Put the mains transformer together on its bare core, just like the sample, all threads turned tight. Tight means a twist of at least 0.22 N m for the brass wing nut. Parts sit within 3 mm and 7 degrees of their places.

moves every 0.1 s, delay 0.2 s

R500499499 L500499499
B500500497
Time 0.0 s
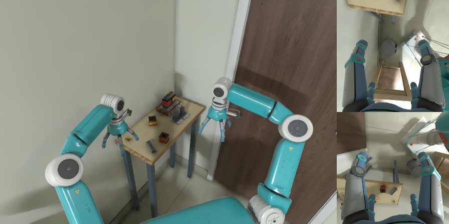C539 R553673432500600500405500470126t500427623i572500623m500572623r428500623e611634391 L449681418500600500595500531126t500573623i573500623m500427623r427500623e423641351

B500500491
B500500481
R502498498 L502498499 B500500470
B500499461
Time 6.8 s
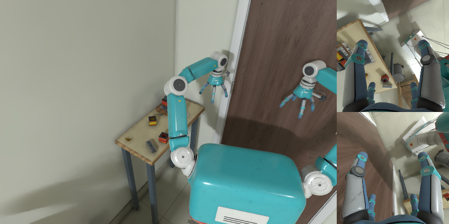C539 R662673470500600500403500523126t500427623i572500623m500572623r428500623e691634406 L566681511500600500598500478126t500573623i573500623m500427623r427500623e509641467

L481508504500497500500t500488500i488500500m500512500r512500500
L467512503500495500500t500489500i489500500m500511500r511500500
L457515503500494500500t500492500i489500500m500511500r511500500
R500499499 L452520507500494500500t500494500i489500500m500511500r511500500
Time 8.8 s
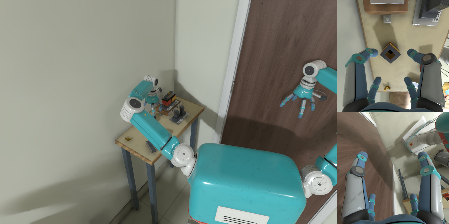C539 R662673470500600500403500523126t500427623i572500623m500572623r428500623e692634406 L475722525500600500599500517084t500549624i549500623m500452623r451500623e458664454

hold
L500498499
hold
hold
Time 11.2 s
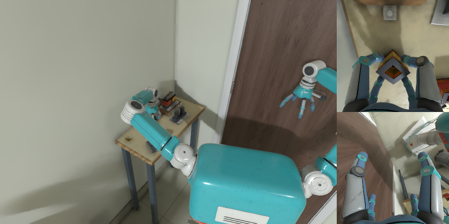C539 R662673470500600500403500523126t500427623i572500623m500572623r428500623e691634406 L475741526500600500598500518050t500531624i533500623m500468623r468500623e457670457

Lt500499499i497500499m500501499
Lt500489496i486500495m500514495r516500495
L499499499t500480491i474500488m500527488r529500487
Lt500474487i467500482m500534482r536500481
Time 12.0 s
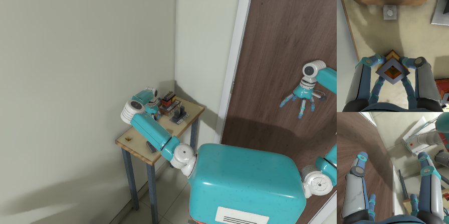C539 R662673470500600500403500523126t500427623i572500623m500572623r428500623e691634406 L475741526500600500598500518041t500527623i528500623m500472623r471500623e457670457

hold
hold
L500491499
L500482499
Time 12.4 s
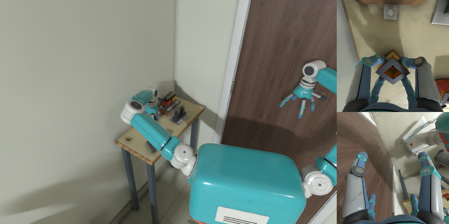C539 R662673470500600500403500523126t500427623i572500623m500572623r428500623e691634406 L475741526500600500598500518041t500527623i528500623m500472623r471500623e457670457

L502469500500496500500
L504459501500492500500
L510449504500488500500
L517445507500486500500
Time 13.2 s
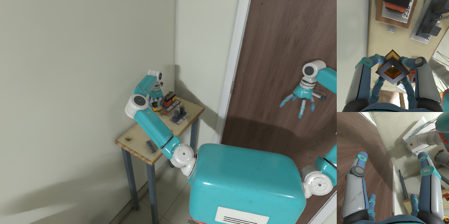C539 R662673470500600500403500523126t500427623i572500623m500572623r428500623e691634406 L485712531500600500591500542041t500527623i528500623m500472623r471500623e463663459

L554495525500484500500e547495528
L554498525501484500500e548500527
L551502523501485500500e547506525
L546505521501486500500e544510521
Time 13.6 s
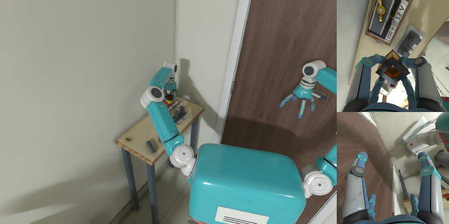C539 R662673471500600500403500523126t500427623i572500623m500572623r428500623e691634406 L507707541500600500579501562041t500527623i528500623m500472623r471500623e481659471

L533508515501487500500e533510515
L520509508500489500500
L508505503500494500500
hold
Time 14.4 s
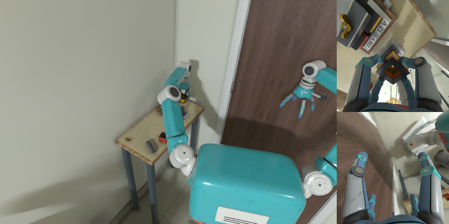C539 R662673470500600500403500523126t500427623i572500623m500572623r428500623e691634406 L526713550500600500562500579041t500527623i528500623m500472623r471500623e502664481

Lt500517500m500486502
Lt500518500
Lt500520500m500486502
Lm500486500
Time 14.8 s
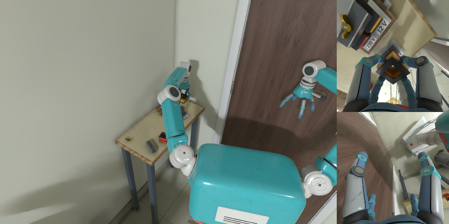C539 R662673471500600500403500523126t500427623i572500623m500572623r428500623e691634406 L526713550500600500562500578052t500534623i528500623m500468624r471500623e502664481

Lt500501500m500485500
Lt500496500m500485499
Lm500485498
Lm500485497
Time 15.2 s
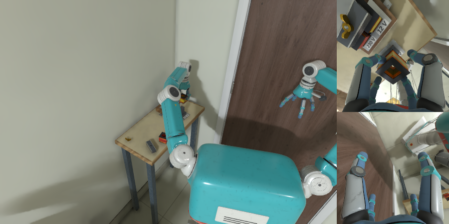C539 R662673471500600500403500523126t500427623i572500623m500572623r428500623e691634406 L526713550500600500562500578084t500547623i528500623m500450625r471500623e502664481

Lm500485496
Lm500486495
hold
L500499498
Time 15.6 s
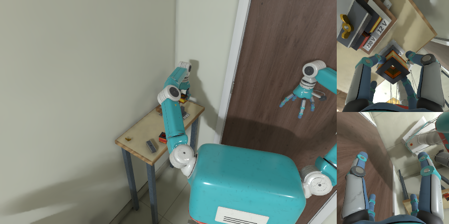C539 R662673471500600500403500523126t500427623i572500623m500572623r428500623e691634406 L526713550500600500562500578098t500544623i528500623m500432622r471500623e501664481

L499506495
L499514493
L499518492500501500500
L499517493
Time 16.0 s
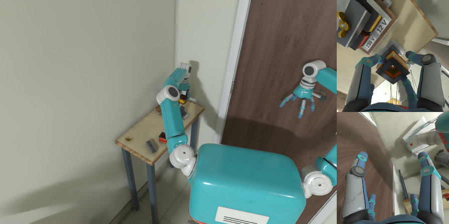C539 R662673471500600500403500523126t500427623i572500623m500572623r428500623e691634406 L526715549500600500562500578105t500544623i528500623m500426619r471500623e500663481

L500513496
L500510498
L500512499499500501500
L500515499498500502500
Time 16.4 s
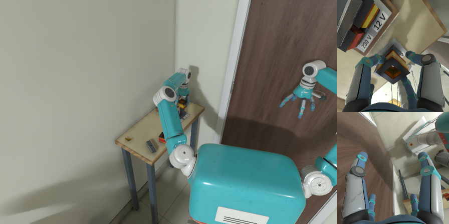C539 R662673471500600500403500523126t500427623i572500623m500572623r428500623e691635406 L525723547500600500563500578105t500544623i528500623m500425619r471500623e496665480

L500518500496500503500
L500519500495500504500
L501516499496500503500
L500510499
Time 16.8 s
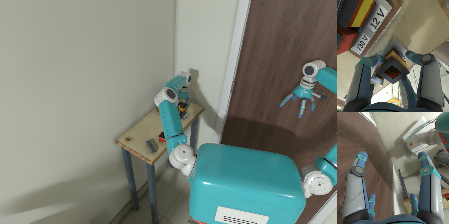C539 R662673471500600500403500523126t500427623i572500623m500572623r428500623e691634406 L525731547496600495563506578105t500544623i528500623m500425619r471500623e498668482

L500504499m500492496
hold
L500498499m500493497
Lm500495498
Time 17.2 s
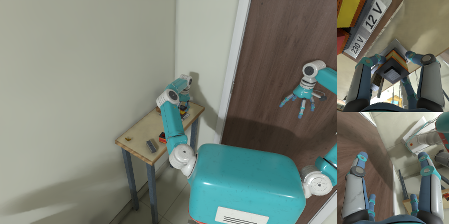C539 R662673471500600500403500523126t500427623i572500623m500572623r428500623e691635406 L525735547494600493563509578111t500544623i528500623m500419616r471500623e500672484

L500498499500500501500t500498500i483500493m500496498r519500492
Li509500500m500496498r490500500
Lm500496498
Li510500500m500496498r489500501
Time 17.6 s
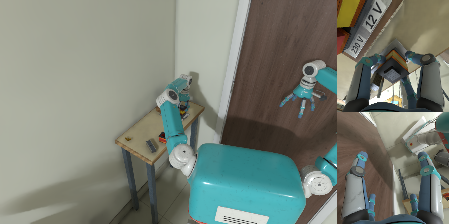C539 R662673470500600500403500523126t500427623i572500623m500572623r428500623e691634406 L525735547494600493563509577117t500543623i529500623m500413613r471500623e500672484

L500499499i511500500m500496498r489500500
Li507500500m500496497r495500500
Li503500500m500496497
Lm500496497r501500500
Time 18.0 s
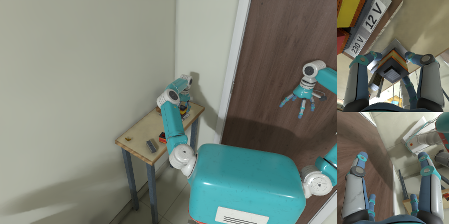C539 R662673470500600500403500523126t500427623i572500623m500572623r428500623e691634406 L526735547494600493563509577121t500542623i540500623m500407610r458500623e500672484

hold
Lm500496497
hold
hold
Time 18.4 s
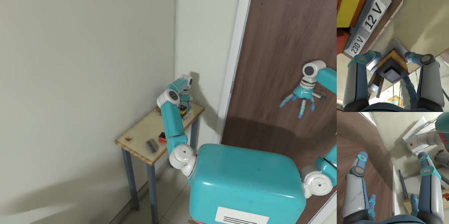C539 R662673470500600500403500523126t500427623i572500623m500572623r428500623e691635406 L526735547494600493562509578124t500542623i542500623m500404608r458500623e500672484

L499490499
L499481498
L497471494501500499500
L495466488502500498500
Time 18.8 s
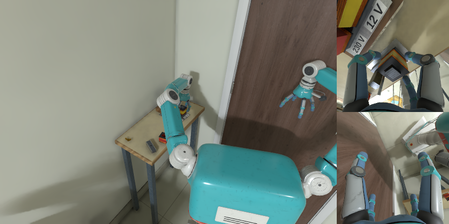C539 R662673471500600500403500523126t500427623i572500623m500572623r428500623e691635406 L525733547494600493562510578126t500542623i541500623m500402606r458500623e500671484

L491468480503500497500e475474482
L489475475504500497500e468475477
L490483477504500497500e471482480
L493490484503500497500
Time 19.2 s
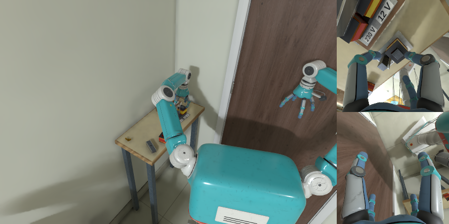C539 R662673471500600500403500523126t500427623i572500623m500572623r428500623e691634406 L523720541497600497563505578126t500542623i541500623m500402606r458500623e494663479

L496494492
hold
hold
hold
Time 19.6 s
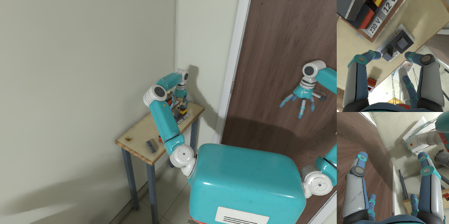C539 R662673470500600500403500523126t500427623i572500623m500572623r428500623e691634406 L520717536500600500563500578126t500542623i541500623m500402606r458500623e484658472

L495501490500510500500t500507500i507500500m500534517r493500500
L490503479500521500500m500537517
L485504466500527500500m500532512
L481506457500530500500t500503500m500520503
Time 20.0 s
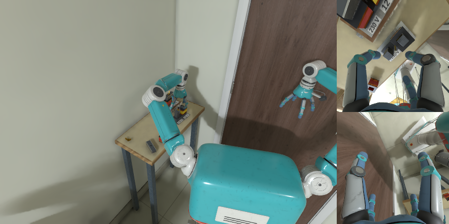C539 R662673471500600500403500523126t500427623i572500623m500572623r428500623e691634406 L519718533500600500570500571115t500545623i544500623m500417616r456500623e483658471

L477508451500532499500m500514501
L476509449499532499500t500505501m500508501
L476508447499532500500t500497500i492500500m500507501r509500499e461512462
L477508448499532500500t500499500i501500500m500503500r499500500
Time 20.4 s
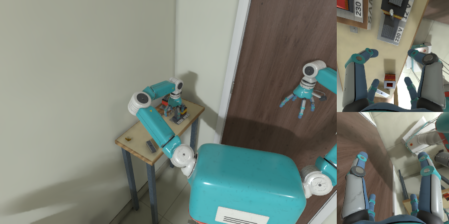C539 R662673470500600500403500523126t500427623i572500623m500572623r428500623e691634406 L510721515500600501594499533091t500549623i548500623m500445623r452500623e466659460

L478508451499532500500t500498500m500504500r498500500
L479508456499532500500
L484505466500529500500
L490502477500524500500
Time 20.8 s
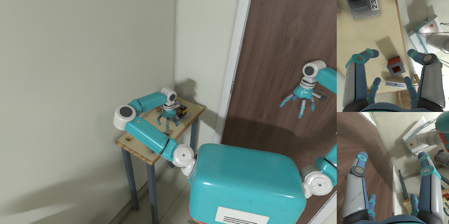C539 R662673470500600500403500523126t500427623i572500623m500572623r428500623e691634406 L500725493500600500599500486086t500549623i548500623m500450623r453500623e450667444

L495501488499514500500
hold
hold
hold
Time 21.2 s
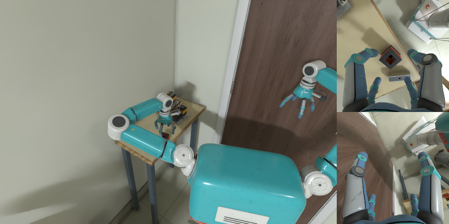C539 R662673470500600500403500523126t500427623i572500623m500572623r428500623e691634406 L496726485500600500591500458085t500549623i549500623m500451623r452500623e444673434

L499503500500500500500t500497500i495500501m500504500r504500500
L497509501t500496500r505500500
L496513502500501500500i495500500m500504500r505500500
L496515502t500496500i495500500m500505500r505500500
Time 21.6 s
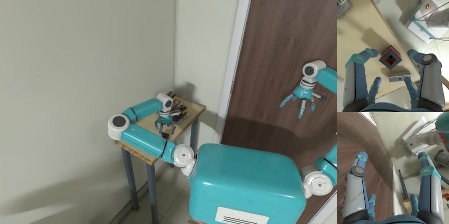C539 R662673470500600500403500523126t500427623i572500623m500572623r428500623e691634406 L496727485500600500591500458082t500547623i547500623m500452623r453500623e444673434

L497516502t500495500i495500500m500505500r505500500
L498516501i495500500m500505500r505500500
L499514500t500495500i495500500m500505500r505500500
L500512499t500495500i495500500m500505500r505500500
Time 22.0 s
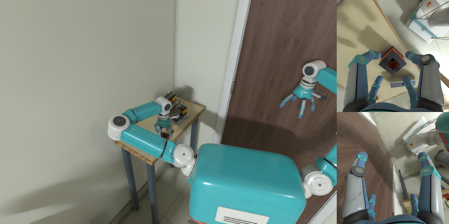C539 R662673470500600500403500523126t500427623i572500623m500572623r428500623e691634406 L495735486500600500591500458071t500542623i541500623m500457623r459500623e444674434

L500510499t500495500i495500500m500505500r505500500
L500507500t500494500i495500500m500505500r505500500
L500503500t500494500i494500500m500506500r505500500
Lt500494500i494500500m500506500r505500500
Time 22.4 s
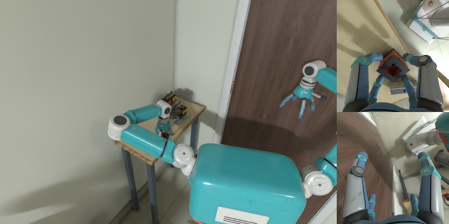C539 R662673470500600500403500523126t500427623i572500623m500572623r428500623e691634406 L495740487500600500591500458060t500536623i536500623m500463624r464500623e444674435

L500499499t500494500i494500500m500506500r505500500
Lt500499500i494500500m500506500r505500500
Li494500500m500506500r505500500
Lt500493498i492500498m500508498r507500498
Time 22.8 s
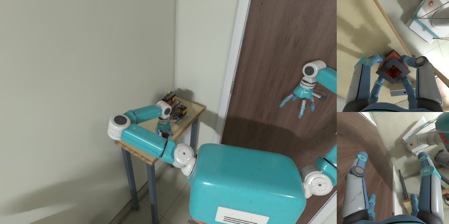C539 R662673470500600500403500523126t500427623i572500623m500572623r428500623e691634406 L495741487500600500591500458048t500530624i529500624m500469624r469500623e444674435

L500498499t500482493i480500491m500521491r521500491
L500492500t500474488i468500482m500532483r532500483
L500484501t500473487i466500480m500535480r535500481
L503476507500502500500r534500481
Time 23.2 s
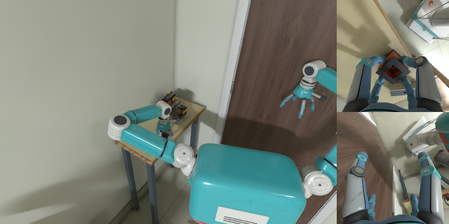C539 R662673470500600500403500523126t500427623i572500623m500572623r428500623e691634406 L495741486500600500591500458044t500529623i527500623m500471623r471500623e444674435

L507471515500503500500
L513469529500505500500e517481524
L517471539500506500500e525476532
L520474546501506501500
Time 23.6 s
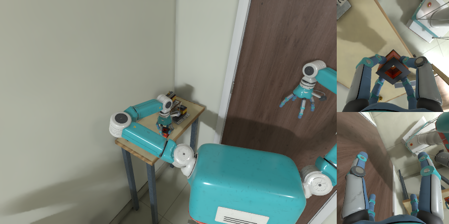C539 R662673470500600500403500523126t500427623i572500623m500572623r428500623e691634406 L497731491500600500589500455043t500528623i527500623m500472623r472500623e446672438

L521477548501506500500
L521479548501506500500
L520480547500506500500
L519481545500506500500e538491532
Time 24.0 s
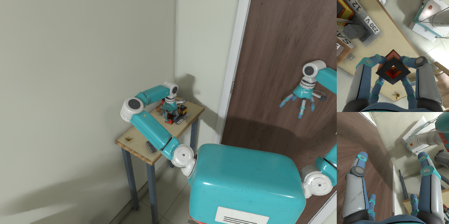C539 R662673471500600500403500523126t500427623i572500623m500572623r428500623e691635406 L505721511500600500585500447043t500528623i527500623m500472623r472500623e458662453

L517482539501506500500e535494527
L513486529501505500500e527498519
L508490519501504500500e519500513
L503494509501503500500
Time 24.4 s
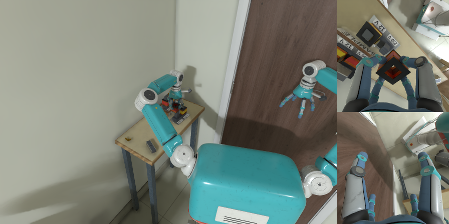C539 R662673471500600500403500523126t500427623i572500623m500572623r428500623e691634406 L513714530500600500579500439043t500528623i527500623m500472623r472500623e474659466

hold
L500497499
hold
Li483500493r517500493
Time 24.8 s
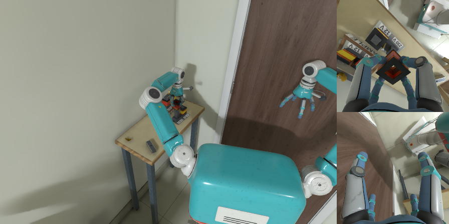C539 R662673470500600500403500523126t500427623i572500623m500572623r428500623e691634406 L515713534500600500577500436043t500528623i527500623m500472623r472500623e479659470

Li514500503r490500501
Lt500475488r489500501
Li514500502r488500501
Li515500501r489500500
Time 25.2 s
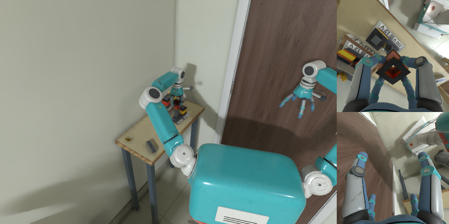C539 R662673471500600500403500523126t500427623i572500623m500572623r428500623e691634406 L515713534500600500577500437043t500528623i531500624m500471623r469500623e479659470

Li515500500r491500499
Li515500499r495500499
Li515500498
Li515500498
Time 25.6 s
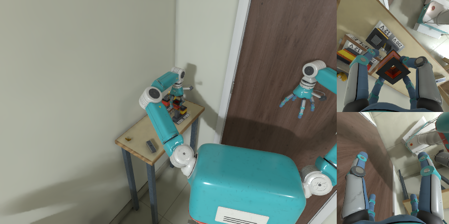C539 R662673471500600500403500523126t500427623i572500623m500572623r428500623e691634406 L515713534500600500577500437043t500528623i549500626m500472623r456500623e479659470

Li515500497
Li515500496r501500500
hold
hold
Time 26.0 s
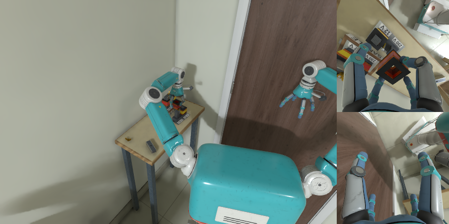C539 R662673471500600500403500523126t500427623i572500623m500572623r428500623e691634406 L515713534500600500577500437043t500528623i567500624m500472623r455500623e479659470

L501506501
L503515503500499500500
L503518504499499500500
L502516503
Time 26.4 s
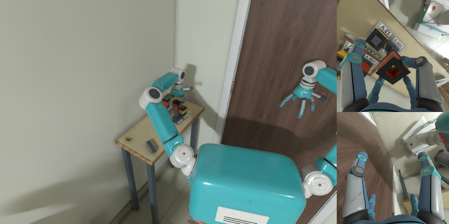C539 R662673470500600500403500523126t500427623i572500623m500572623r428500623e691634406 L515715534500600500577500437043t500528623i575500621m500472623r456500623e479659470

L501512500
L500510499
L500512499503500498500
L499515498505500496500
